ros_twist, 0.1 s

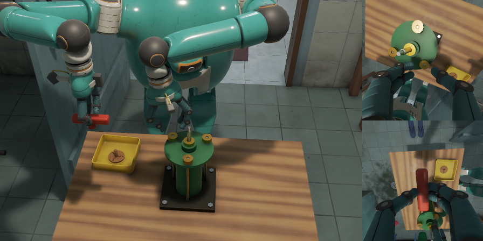R 505 -238 302, 0 1 -100, -99 10 0, 15, tips 0 -16 144, 12 16 145, -12 16 145. L 476 -34 244, -3 15 -99, 20 -97 -16, 33, tips 0 25 145, 12 -25 146, -12 -25 147. Base. Camera 1347 -26 1049, -74 1 -67, 3 100 -1

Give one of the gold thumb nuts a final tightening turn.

right_twist: {linear: {x: 0.000, y: 0.000, z: 0.000}, angular: {x: 0.00, y: 0.00, z: 0.00}}
right_gripper: {position: 0.001}
right_thumb: {thumb_x: 0.000, thumb_y: 0.000, thumb_z: 0.000}
right_index: {index_x: 0.000, index_y: 0.000, index_z: 0.000}
right_middle: {middle_x: 0.000, middle_y: 0.000, middle_z: 0.000}
left_twist: {linear: {x: -0.008, y: -0.001, z: -0.109}, angular: {x: 0.01, y: 0.00, z: 0.06}}
left_gripper: {position: 0.033}
left_thumb: {thumb_x: 0.000, thumb_y: 0.000, thumb_z: 0.000}
left_index: {index_x: 0.000, index_y: 0.000, index_z: 0.000}
left_middle: {middle_x: 0.000, middle_y: 0.000, middle_z: 0.000}
cmd_vel: {linear: {x: 0.000, y: 0.000}, angular: {z: 0.00}}
